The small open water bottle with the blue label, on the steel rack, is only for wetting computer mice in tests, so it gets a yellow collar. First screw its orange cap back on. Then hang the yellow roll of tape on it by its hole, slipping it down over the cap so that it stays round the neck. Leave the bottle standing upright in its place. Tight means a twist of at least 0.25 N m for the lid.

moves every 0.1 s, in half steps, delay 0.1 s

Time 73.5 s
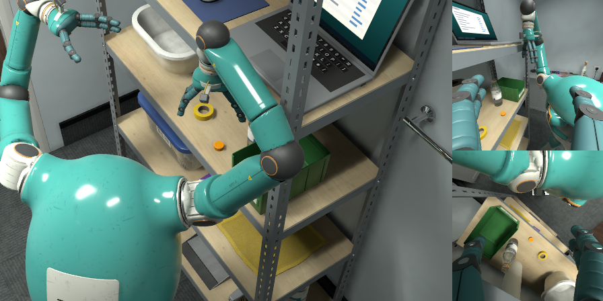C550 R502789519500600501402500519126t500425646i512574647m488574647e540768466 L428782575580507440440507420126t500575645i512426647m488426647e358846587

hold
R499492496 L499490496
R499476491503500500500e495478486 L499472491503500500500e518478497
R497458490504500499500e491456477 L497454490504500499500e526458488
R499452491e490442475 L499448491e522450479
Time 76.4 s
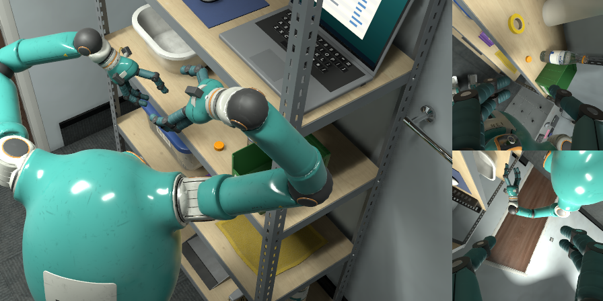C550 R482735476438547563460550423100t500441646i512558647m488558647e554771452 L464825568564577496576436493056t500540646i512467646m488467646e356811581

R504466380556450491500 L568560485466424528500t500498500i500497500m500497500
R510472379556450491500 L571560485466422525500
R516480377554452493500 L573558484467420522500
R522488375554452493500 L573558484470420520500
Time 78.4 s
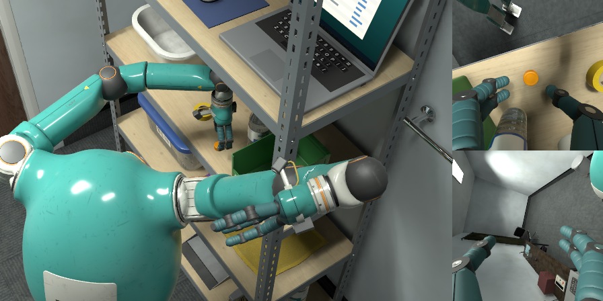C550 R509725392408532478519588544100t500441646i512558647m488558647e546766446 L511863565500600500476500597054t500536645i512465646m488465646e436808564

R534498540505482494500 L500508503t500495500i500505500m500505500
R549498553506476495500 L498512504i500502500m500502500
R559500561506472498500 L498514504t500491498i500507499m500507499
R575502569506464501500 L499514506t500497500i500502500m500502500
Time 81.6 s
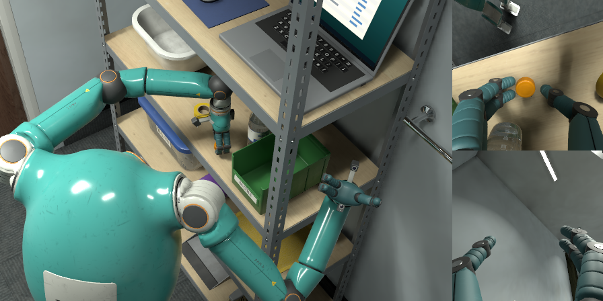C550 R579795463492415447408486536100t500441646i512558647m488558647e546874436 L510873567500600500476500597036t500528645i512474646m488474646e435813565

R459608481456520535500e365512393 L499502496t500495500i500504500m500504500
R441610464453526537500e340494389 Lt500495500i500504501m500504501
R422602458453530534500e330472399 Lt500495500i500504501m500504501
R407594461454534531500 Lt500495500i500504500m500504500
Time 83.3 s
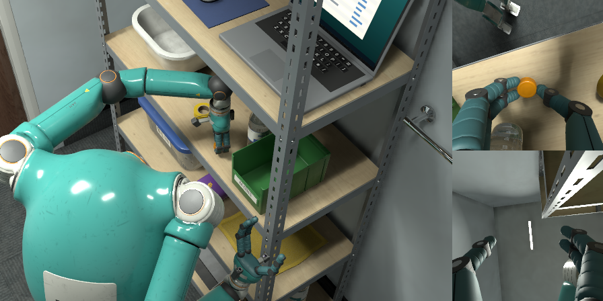C550 R536838461532406510441488580100t500441646i512558647m488558647e470861407 L509873567500600500476500597023t500521645i512480646m488481646e435813565

R451508551504488502500e487516519 L469452508504490492500
R442504570509480499500e494528522 L451458511506484488500
R440492591519470491500e516556533 L435460516507478482500
R445480605525460484500 L424460518507474480500
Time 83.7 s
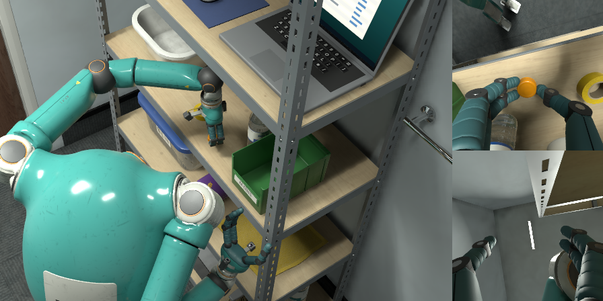C550 R527840471532406509434485574100t500441646i512558647m488558647e466865411 L503864568505600503470499595023t500521645i512480646m488481646e425808571

R444472610533452481500 L417462521508472477500
R443466606539448479500 L417460521507474475500
R442472597543446478500 L412460525503472478500
R439482586545442480500e571586621 L408458533502470479500
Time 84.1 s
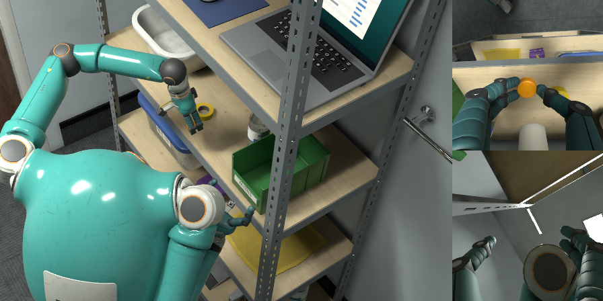C550 R513834495518402490410480539100t500441646i512558647m488558647e480890433 L484854573523596513449501586023t500521645i512480646m488481646e394802583

R439498569544440483500e563566617 L407456543503472483500
R439510555544440483500 L403454551501472487500
R451514541543440488500 L405460557498474494500
R468510531546438491500 L410454563499476498500
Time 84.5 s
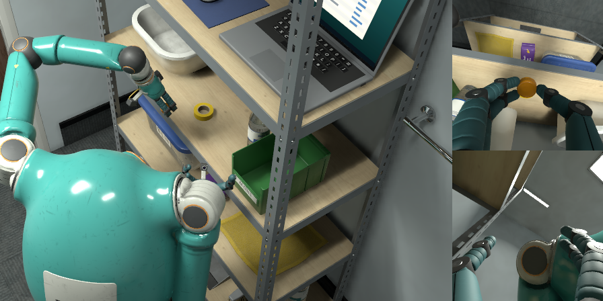C550 R500834508516408465401487490100t500441646i512558647m488558647e491902458 L464844583531593520432507573023t500521645i512480646m488481646e370800583

R490504524546438499500 L412458567496476501500
R510498520545440504500 L414460568496476501500
R524490520546442509500e524502587 L412458569497476502500
R534484522545440511500 L412456569498476501500
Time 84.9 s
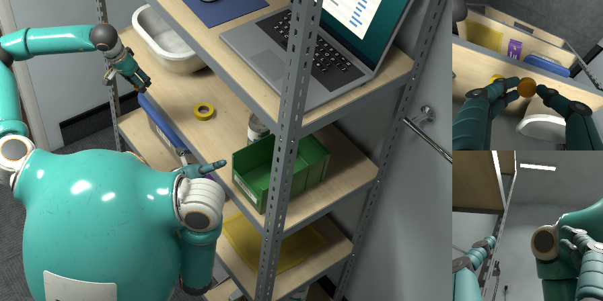C550 R498835513533421448414497449100t500441646i512558647m488558647e494904473 L447836596529593522422509561023t500521645i512480646m488481646e357798579

R541482529544440513500 L420460563497478500500
R545480534542438514500e491494566 L425466557497478500500
R544478540541438515500e451492545 L445474543498484501500
R540476545539436516500e448490541 L461480528500490503500
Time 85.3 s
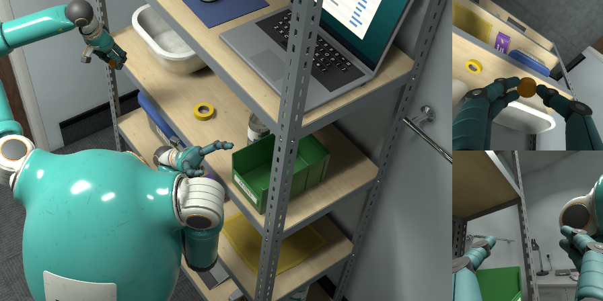C550 R508832519564444447444513418100t500441646i512558647m488558647e496903490 L429828609525594525412511547023t500521645i512480646m488481646e346796574

R536476553539436519500 L479488515501494502500
R532476564535434521500
R522478578527434527500
R512486591515438531500
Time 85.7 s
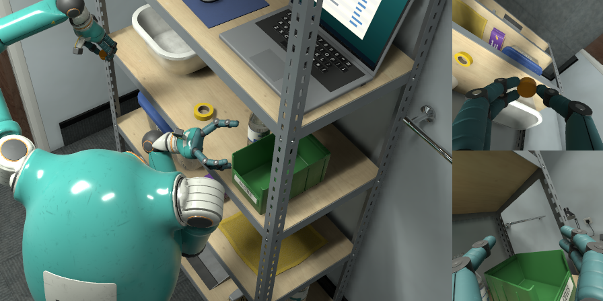C550 R517827533592469476488537408100t500441646i512558647m488558647e487899503 L424825614523594526410510542023t500521645i512480646m488481646e345795573

R499504597494446539500e463474547
R492522595472456543500e476472552
R491538576454470539500e482476543
R493550552448484531500e487486527
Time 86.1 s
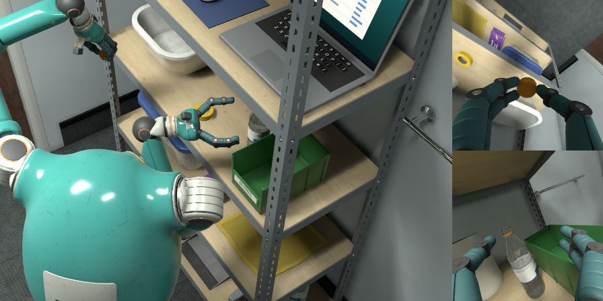C550 R517829554599498513513529405100t500441646i512558647m488558647e480893513 L424825613523594526410510543023t500521645i512480646m488481646e345795573

R496548532452490523500e488490514
R497536520465494516500e496494508
R499520508481498509500e502498506
R500508503492500503500
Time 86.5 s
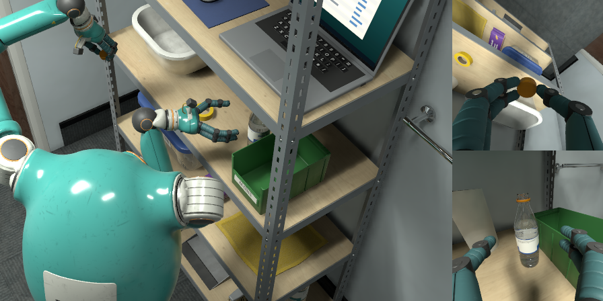C550 R516839561597517517517502401100t500441646i512558647m488558647e479892516 L424825613523594526410510543023t500521645i512480646m488481646e345795573

hold
hold
R511502505502506499500t500506500i500497500m500497500e498498501
R521508512502512499500t500507500i500491500m500491500e496496505
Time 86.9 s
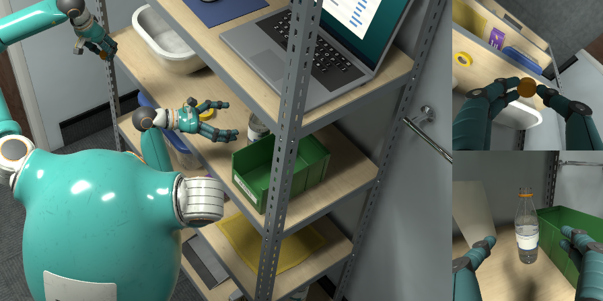C550 R516839561597518516517500401100t500441646i512558647m488558647e479892516 L424825613522594526410510543023t500521645i512480646m488481646e345795573

R531512519500520500500t500505500i500496500m500496500e501494514
R539516523500524500500i500496500m500496500e501490519
R547518520500522500500i500497500m500497500e509492516
R551518515500516500500t500501500
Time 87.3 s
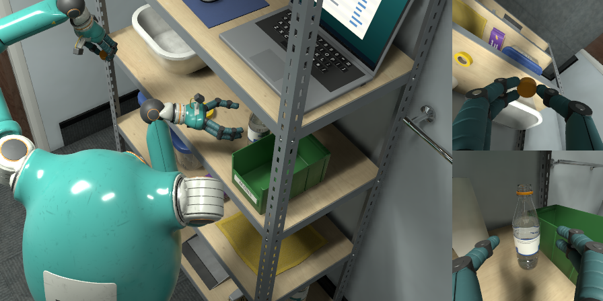C550 R523842565598518501501500400088t500447646i512552647m488552647e480890519 L424825613522594526410510543023t500521645i512480646m488481646e345795573

R553518508500510500500t500499500i500500499m500500499
R551516502t500505500i500496500m500496500
R543514498500502500500t500502500i500499500m500499500
R535510497t500504500i500496500m500496500e509506491
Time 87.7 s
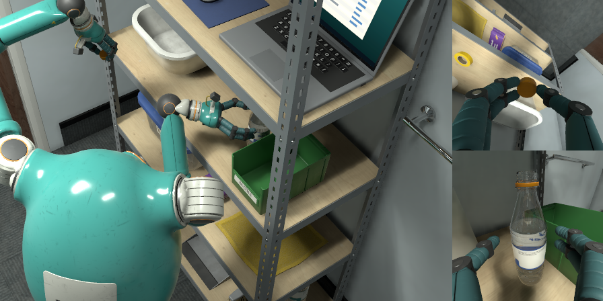C550 R534846566598518494494500400082t500449646i512549647m488549647e485891519 L424825614522594526410510543023t500521645i512480646m488481646e345795573

R519506499t500499500i500501500m500501500e497504492
Rt500499500
hold
Rt500504500i500496500m500496500
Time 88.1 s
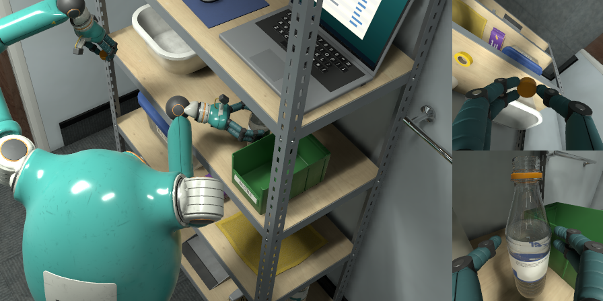C550 R538847566598518494494500400082t500450646i512549647m488549647e485892518 L424825613522594526410510543023t500521645i512480646m488481646e345795573

Rt500505500
Rt500505500i500495500m500495500
Ri500495500m500495500
Ri500495500m500495500
Rt500502500i500495500m500495500
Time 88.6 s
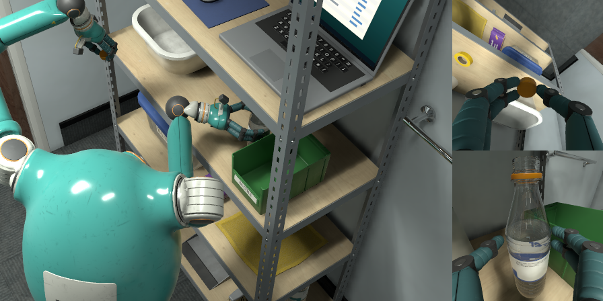C550 R538847566598518494494500400072t500455646i512544647m488544647e485892518 L424825613522594526410510543023t500521645i512480646m488481646e345795573

Rt500504500i500495500m500495500
Rt500504500i500495500m500495500
Rt500505500i500501500m500495500
R501500502t500505500i500501500m500500499
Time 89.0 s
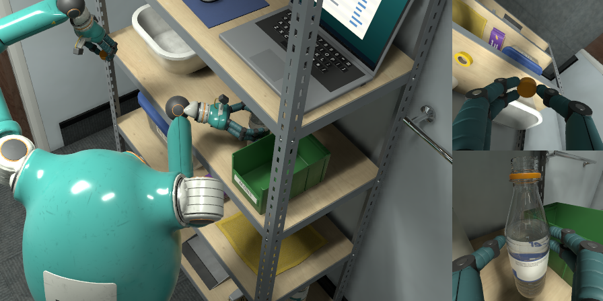C550 R538847565598518494494500400063t500459646i512538647m488538647e485892518 L424825613522594526410510543023t500521645i512480646m488481646e345795573

Rt500505500m500501500
Rt500505500
Rt500501500i500499500m500499500
Rt500509498i500491499m500491499
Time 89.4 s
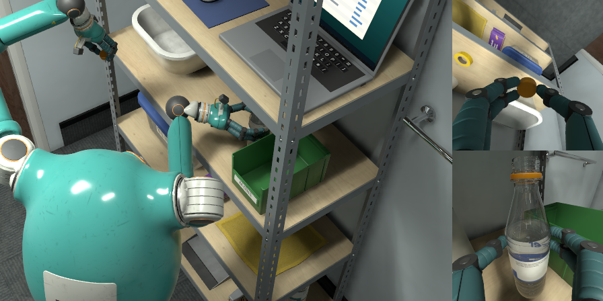C550 R538847566598518494494500400060t500463646i512540647m488540647e485892518 L424825613522594526410510543023t500521645i512480646m488481646e345795573

Rt500518496i500484498m500483498
Rt500524493i500480496m500479496
hold
Rt500525493i500479496m500479496
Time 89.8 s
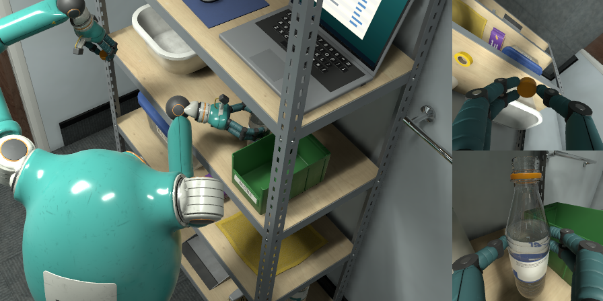C550 R538847566598518494494500400054t500466645i512537647m488537647e485892518 L424825613522594526410510543023t500521645i512480646m488481646e345795573

hold
Rt500523494m500480496
hold
hold
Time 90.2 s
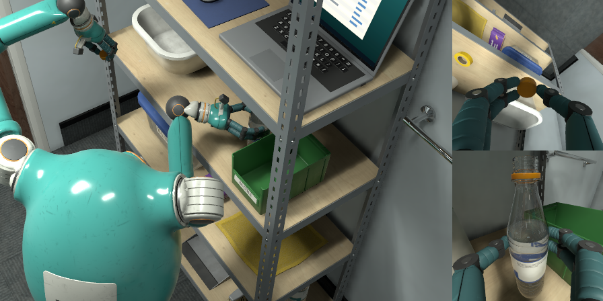C550 R538847566598518494494500400050t500467645i512535646m488534646e485892518 L424825613522594526410510543023t500521645i512480646m488481646e345795573

hold
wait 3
R493484500500498500500
R484468502500494500500
R471464511500486500500
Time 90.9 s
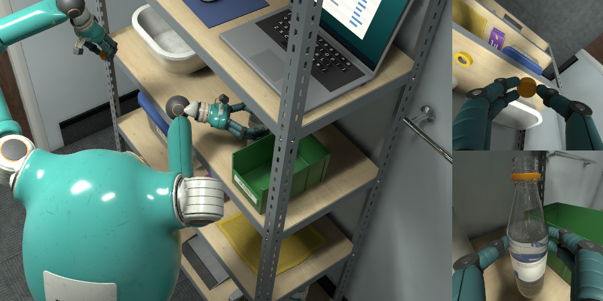C550 R537846566598518494494500400050t500467645i512535646m488534646e484891519 L424825613522594526410510543023t500521645i512480646m488481646e345795573

R457474519500476500500
R444482529500470500500
R440488534500466500500e481502491
R434490536500464500500e495504494
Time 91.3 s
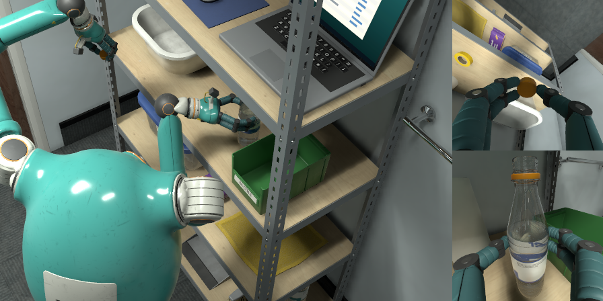C550 R529840570598518510510500400050t500467645i512535646m488534646e479890520 L424825613522594526410510543023t500521645i512480646m488481646e345795573

R433492537500462500500e506502498
R426492537500464500500e496500498
R419494535500466500500e492496503
R410496533500468500500e490494507
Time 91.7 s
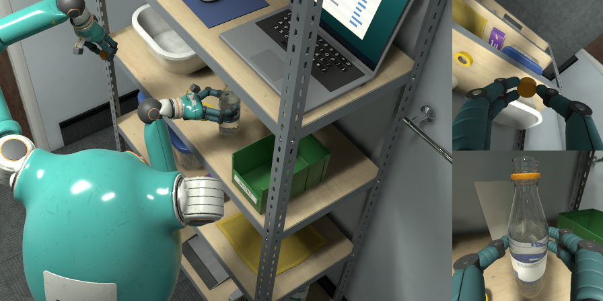C550 R514838578592518536536500407050t500467645i512535646m488534646e478890519 L424825613522594526410510543023t500521645i512480646m488481646e345795573

R409496532500474500500e488490511
R407498528500478500500e487486517
R406498527500478500500e486484518
R407500526500478500500e484482519
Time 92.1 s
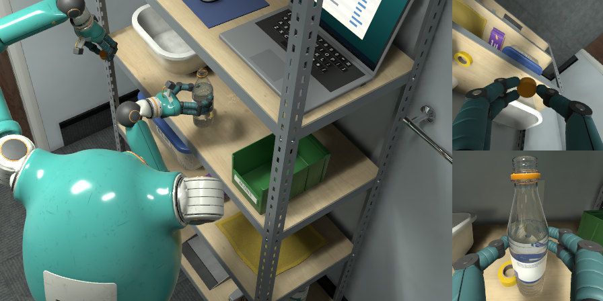C550 R494838586582517554555500416050t500467645i512535646m488534646e476888521 L424825613522594526410510543023t500521645i512480646m488481646e345795573

R408498527500478500500e484480522
R408500527500478500500e488478524
R407504526500476503500e487480519
R413516519500472503500e495492506
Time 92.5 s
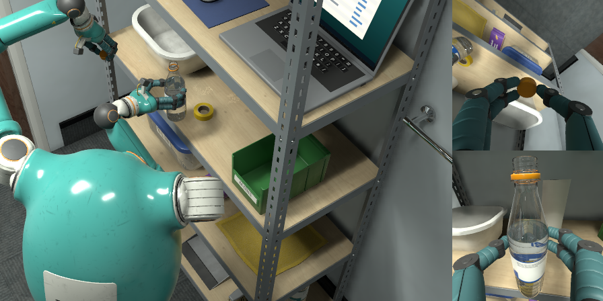C550 R471838593571517568569500428050t500467645i512535646m488534646e472883526 L424825614522594526410510543023t500521645i512480646m488481646e345795573

R422532512500468500500e502510489
R438544506500464500500e516526474
R451550501498462501500
R462554498500462500500
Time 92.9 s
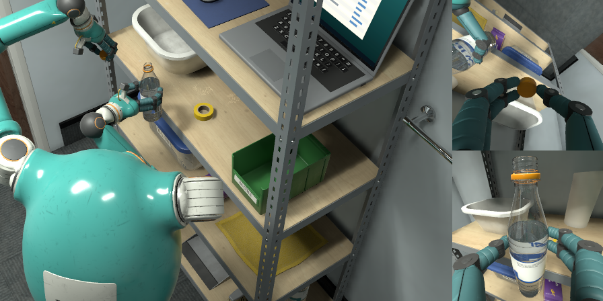C550 R456844595556517581582500443050t500467645i512535646m488534646e473885524 L424825614522594526410510543023t500521645i512480646m488481646e345795573

R466558495500462500500 L502500499
R468558494498462501500 L509502491494498502500
R469556495498464501500 L519504481489494505500
R474550494500468500500e557520476 L532508469485490511500
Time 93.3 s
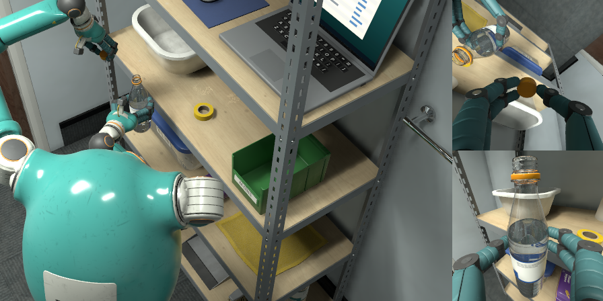C550 R448856595531518593595500469050t500467645i512535646m488534646e483893515 L425825613522594525410510542023t500521645i512480646m488481646e346795573

R476544495500472500500e553514484 L539510462482488513500
R483532497500478500500 L542512459481488514500
R486522498500484500500 L543516457481488514500
R494510499 L541516458481488514500e557482510
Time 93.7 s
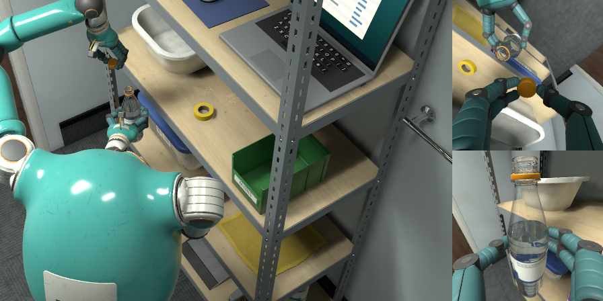C550 R442867594509518598600500491050t500467645i512535646m488534646e494897511 L433828604510599512405506532023t500521645i512480646m488481646e360792578

R499504498 L536520464482490513500e550476503
L529518472487492509500e539474499
L522514479490494507500e529476496
R500498500 L511508487
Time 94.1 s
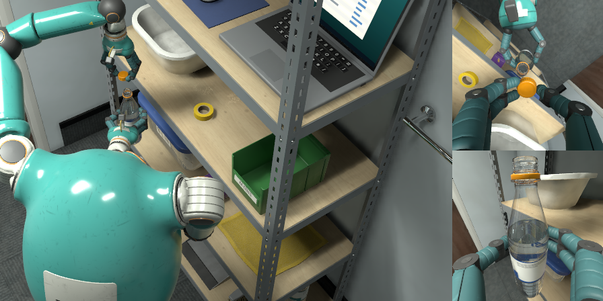C550 R441868594507517598600500492050t500467645i512535646m488534646e495897510 L440831597502600502403501525023t500521645i512480646m488481646e367788579

hold
hold
hold
L500516497
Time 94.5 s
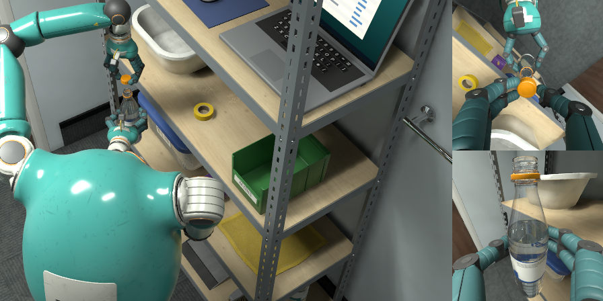C550 R441868594508518598600500492050t500467645i512535646m488534646e495897510 L441832596500600500403500524023t500521645i512480646m488481646e369787578

L501530494
L500532493
L499526496
L499520496
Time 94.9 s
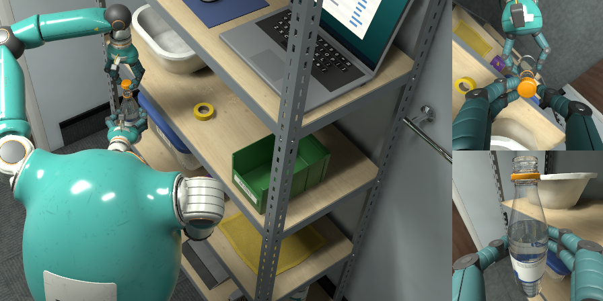C550 R441868594508518598600500492050t500467645i512535646m488534646e495897510 L441837595500600500403500524023t500521645i512480646m488481646e368789579

L499516498
L500514500
L500514500
hold
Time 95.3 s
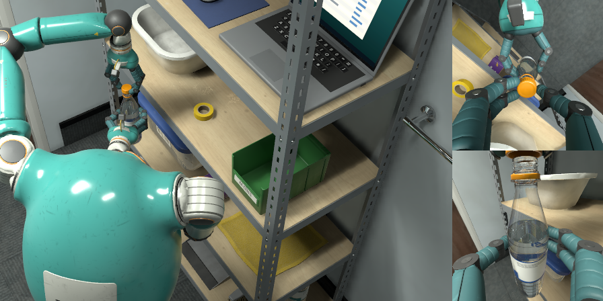C550 R441868594508518598600500492050t500467645i512535646m488534646e495897510 L441841594500600500403500524023t500521645i512480646m488481646e368790579

hold
hold
L500504500t500484494i500513496m500513496
L500508500500508500500t500475489i500520492m500520492
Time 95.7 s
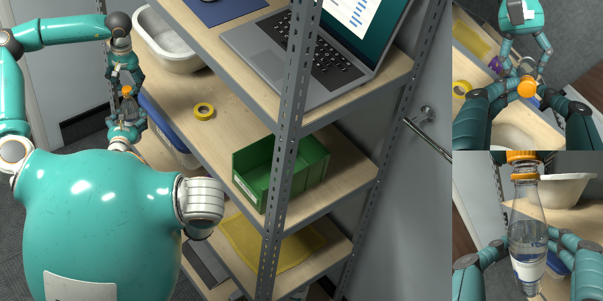C550 R441868594508518598600500492050t500467645i512535646m488534646e495897510 L441842594500600500403500524023t500521645i512480646m488481646e368791580

L500508500500544500500t500473487i500522491m500521491
L501502502500584500500
L503500500500606500500m500520492
L502500499500610500500t500479491i500517493m500516494
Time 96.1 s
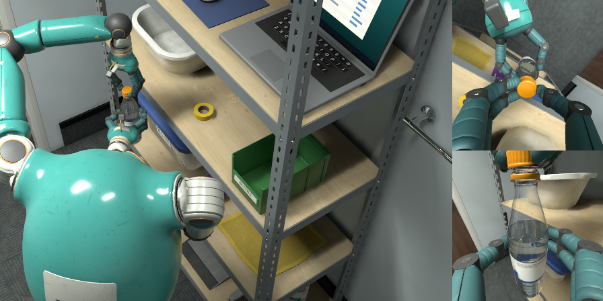C550 R441868594508518598600500492050t500467645i512535646m488534646e495897510 L441843594500600500415500553021t500520645i512481646m488482646e368793580

L500500500501610502500t500481493i500515495m500514496
L502500499501608502500
L502500499500610500500m500514495
L503500500500610500500
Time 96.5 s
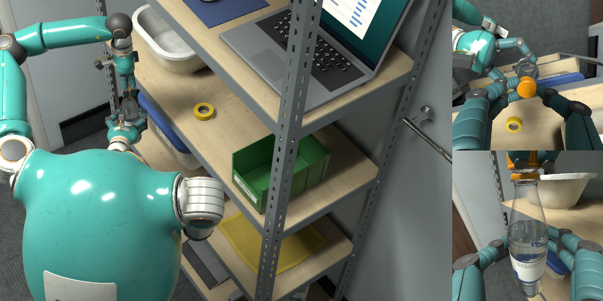C550 R441868594508518598600500492050t500467645i512535646m488534646e495897510 L441843594500600500480500598021t500520645i512481646m488482646e368797582

L502502499500608500500
L502502499500610500500
L502500499500610500500
L500500497500608500500e501506502
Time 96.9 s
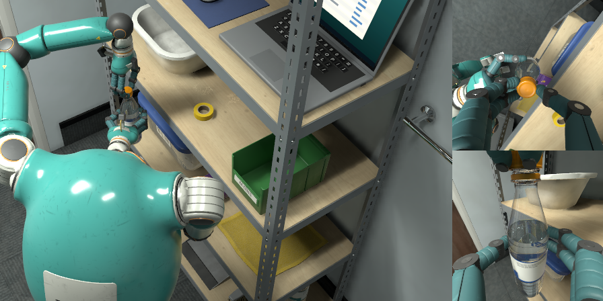C550 R441868594508518598600500492050t500467645i512535646m488534646e495897510 L442843594500600499558500582021t500520645i512481646m488482646e369800583

L500500497502608499500
L500500497502610499500e498488497
L499500498500610500500
L499500498500610500500
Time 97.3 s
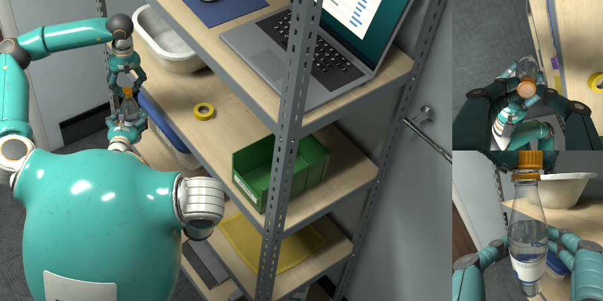C550 R441868594508518598600500492050t500467645i512535646m488534646e495897510 L442844594500600500599500516021t500520645i512481646m488482646e369801583

L500502500500610500500
L500500500500610500500e496490498
L499500498500610500500
L498498497499608498500e496498498
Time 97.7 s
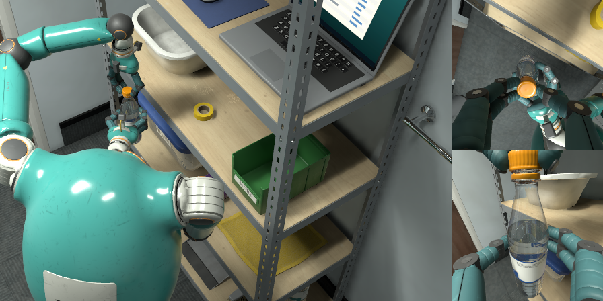C550 R441868594508518598600500492050t500467645i512535646m488534646e495897510 L441844594499600500573501431021t500520645i512481646m488482646e369800583

L499500498499610498500
L498500501500608500500
L500504500500594500500e497492500
L500500500500578500500
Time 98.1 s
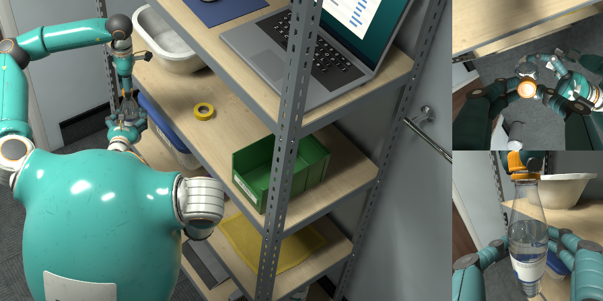C550 R441868594508518598600500492050t500467645i512535646m488534646e495897510 L441844594500600500502500400022t500520645i512481646m488482646e369801583

L499498498500572500500t500478490i500518493m500516494
L499498498499568498500t500475488i500520492m500518493
L500500500497544500500t500473487i500522491m500520492
L500500500500518500500
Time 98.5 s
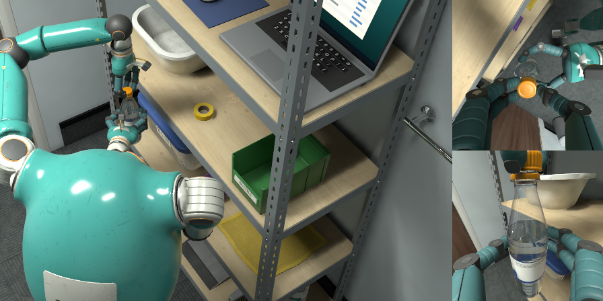C550 R441868594509518598600500491050t500467645i512534646m488534646e494897511 L441844594500600500458500409021t500520645i512481646m488483646e368801583

L502500499500506500500i500523491m500518493
Lm500517493
hold
L502500499500504500500
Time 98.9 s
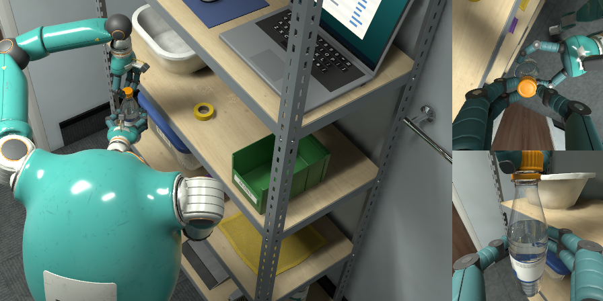C550 R441868594508518598600500491050t500467645i512534646m488534646e494897510 L441844594500600500452500412021t500520645i512480646m488484645e368802583

L502500499500522500500
L500500500500536500500
L500500500500528500500
Li500524490m500515494
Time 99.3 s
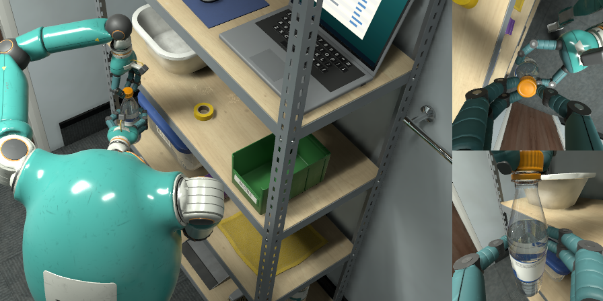C550 R441868594508517598600501491050t500467645i512534646m488534646e494897510 L441844594500600500441500419020t500520645i512480646m488485645e368802583

hold
hold
L502498499500518500500
L500498500500530500500t500473486m500513495
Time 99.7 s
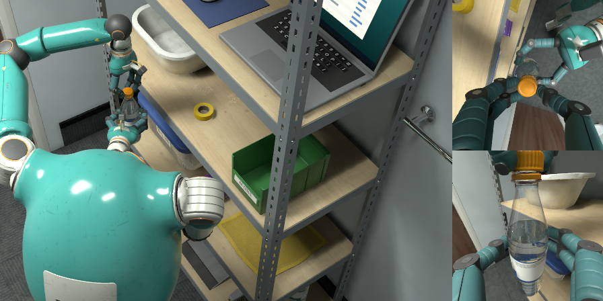C550 R441868594509518598600501491050t500467645i512534646m488533646e494897510 L441844594500600500437500422020t500520645i512480646m488486645e368802583

L500500500500524500500e502496499
Li500525489m500510496
L502498499
L502500499498502501500
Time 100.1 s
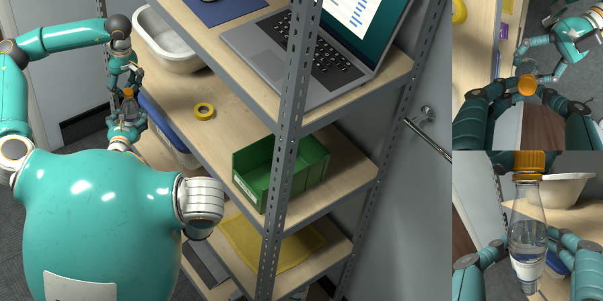C550 R441867594508517598600501491050t500467645i512535646m488534646e494897510 L441844594501600500427501431018t500519645i512479646m488488644e368802583

hold
hold
Lt500480491i500520492m500507497
Lt500493497i500507498m500502499
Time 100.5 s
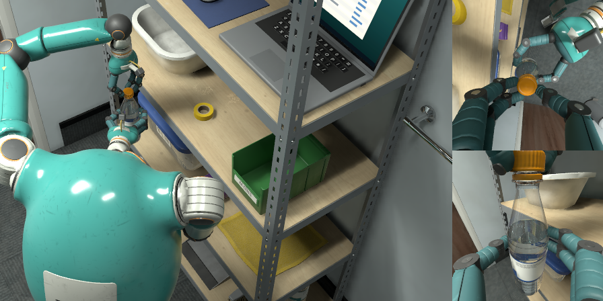C550 R441868594508517598600501492050t500467645i512535646m488534646e494897510 L441844594500600500427500432018t500519644i512479646m488488644e368802583

Lt500501500i500499500m500499500
Lt500502500i500498500m500498500
Lt500502500i500497500m500496500
Rt500522494i500482497m500481495 Lt500503499i500496500m500495500
